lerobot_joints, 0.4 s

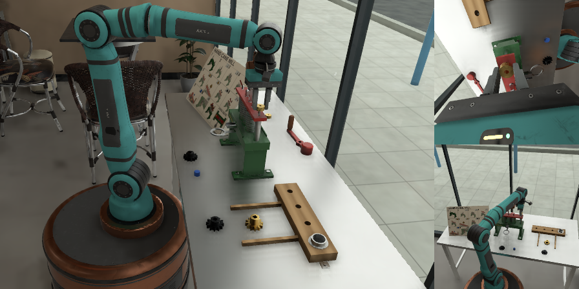R joints 20 -11 105 0 87 -111, 514 -160 281, 0 0 -100, -100 -2 0, 28. Base. Camera 156 -1301 810, 16 85 -50, 99 -16 5
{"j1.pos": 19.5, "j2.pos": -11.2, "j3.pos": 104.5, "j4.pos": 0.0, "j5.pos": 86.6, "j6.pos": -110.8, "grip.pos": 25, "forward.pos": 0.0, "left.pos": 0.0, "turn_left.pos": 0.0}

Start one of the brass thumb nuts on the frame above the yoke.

{"j1.pos": 19.9, "j2.pos": -11.5, "j3.pos": 105.4, "j4.pos": 0.6, "j5.pos": 85.9, "j6.pos": -110.6, "grip.pos": 16, "forward.pos": 0.0, "left.pos": 0.0, "turn_left.pos": 0.0}
